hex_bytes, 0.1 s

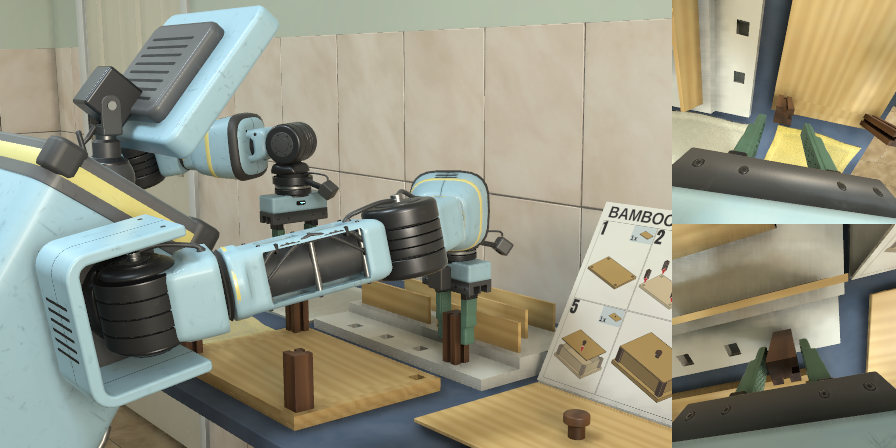R 180 438 1507, 0 100 -1, 57 0 -82, 43. L -78 357 1691, 1 100 0, -82 0 -57, 50. Base. Camera 503, 0 17 99, 100 2 0

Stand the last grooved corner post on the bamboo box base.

800800800800800800E9B8008008008008008008C7800800800
